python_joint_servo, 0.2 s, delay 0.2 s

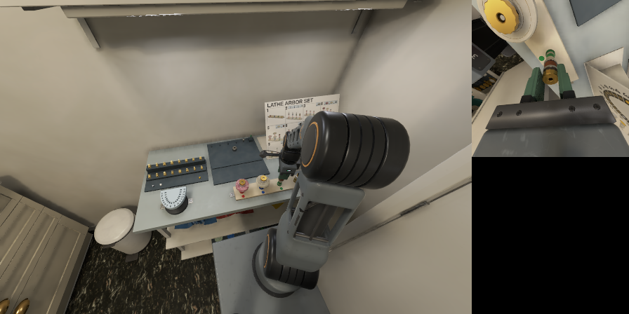R joints 27 8 129 0 43 -95, 361 -151 100, 0 -1 -100, 93 -36 0, 26. Torso joints 488. Base. Camera 17 148 664, 65 -16 -75, -24 -97 0
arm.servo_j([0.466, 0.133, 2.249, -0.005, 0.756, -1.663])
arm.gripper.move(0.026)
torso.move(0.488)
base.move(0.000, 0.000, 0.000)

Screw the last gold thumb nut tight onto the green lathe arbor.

arm.servo_j([0.471, 0.130, 2.253, -0.001, 0.756, -0.759])
arm.gripper.move(0.000)
